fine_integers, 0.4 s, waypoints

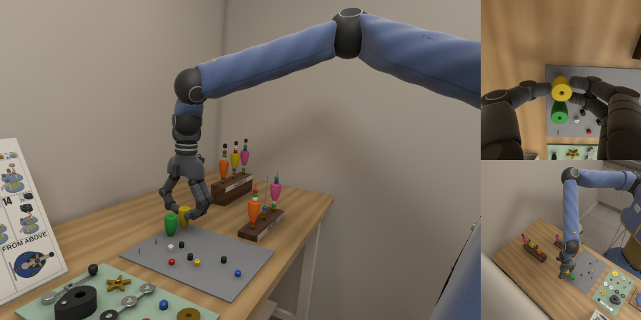R 794 121 40, -1 0 -100, -88 -48 1, 27, tips 0 -27 158, 15 23 160, -15 23 160. Base. Camera 43 453 393, 81 -55 -22, -54 -84 7
79431,12121,3982,26983,-16020,-89,2664,0,-2656,15810,1517,2260,15972,-1517,2256,15980,0,0,0

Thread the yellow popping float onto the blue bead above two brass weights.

79270,11636,9134,26977,-16014,-93,2347,0,-2482,15754,1517,2087,15937,-1517,2143,15980,-4,9,0
